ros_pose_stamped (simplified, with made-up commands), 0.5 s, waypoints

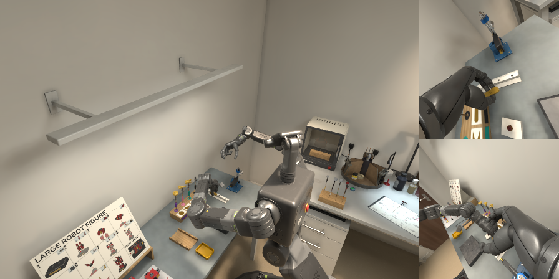R 449 -268 1070, -40 74 -54, 88 47 -1, 54, tips 15 12 124, 24 81 125, 6 82 125, -10 40 66, -21 39 60. L 489 -150 837, 2 -5 -100, -22 97 -5, 12, tips 15 -34 124, 24 -61 125, 6 -61 125, -10 -42 56, -22 -42 51. Base. Camera -230 941 1961, 50 -72 -48, -82 -57 0
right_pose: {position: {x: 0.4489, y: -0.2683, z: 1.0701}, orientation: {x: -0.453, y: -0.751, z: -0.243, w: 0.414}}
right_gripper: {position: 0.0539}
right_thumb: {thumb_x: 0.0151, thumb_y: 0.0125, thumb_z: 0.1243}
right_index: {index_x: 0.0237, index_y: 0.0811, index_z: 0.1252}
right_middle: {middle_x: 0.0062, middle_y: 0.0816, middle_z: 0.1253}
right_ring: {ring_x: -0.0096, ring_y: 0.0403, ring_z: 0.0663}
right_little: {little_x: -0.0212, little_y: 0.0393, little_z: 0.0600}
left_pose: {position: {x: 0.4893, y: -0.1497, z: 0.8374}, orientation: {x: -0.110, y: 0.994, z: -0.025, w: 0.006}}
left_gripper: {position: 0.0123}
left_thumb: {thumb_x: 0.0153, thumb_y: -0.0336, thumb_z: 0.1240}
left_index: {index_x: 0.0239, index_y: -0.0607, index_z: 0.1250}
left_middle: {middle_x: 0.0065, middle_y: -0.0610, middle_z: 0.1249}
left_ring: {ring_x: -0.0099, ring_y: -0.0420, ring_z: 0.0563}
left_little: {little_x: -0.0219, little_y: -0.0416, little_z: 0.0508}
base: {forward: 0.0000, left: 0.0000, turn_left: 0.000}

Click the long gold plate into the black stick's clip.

right_pose: {position: {x: 0.4488, y: -0.2679, z: 1.0702}, orientation: {x: -0.453, y: -0.752, z: -0.243, w: 0.413}}
right_gripper: {position: 0.0535}
right_thumb: {thumb_x: 0.0150, thumb_y: 0.0128, thumb_z: 0.1243}
right_index: {index_x: 0.0238, index_y: 0.0818, index_z: 0.1255}
right_middle: {middle_x: 0.0062, middle_y: 0.0815, middle_z: 0.1253}
right_little: {little_x: -0.0204, little_y: 0.0388, little_z: 0.0598}
left_pose: {position: {x: 0.4700, y: -0.1160, z: 0.9287}, orientation: {x: -0.150, y: 0.936, z: -0.308, w: 0.084}}
left_gripper: {position: 0.0000}
left_thumb: {thumb_x: 0.0154, thumb_y: -0.0408, thumb_z: 0.1223}
left_index: {index_x: 0.0226, index_y: -0.0576, index_z: 0.1238}
left_middle: {middle_x: 0.0063, middle_y: -0.0576, middle_z: 0.1237}
left_ring: {ring_x: -0.0104, ring_y: -0.0415, ring_z: 0.0569}
left_little: {little_x: -0.0216, little_y: -0.0416, little_z: 0.0506}
base: {forward: 0.0000, left: 0.0001, turn_left: 0.000}
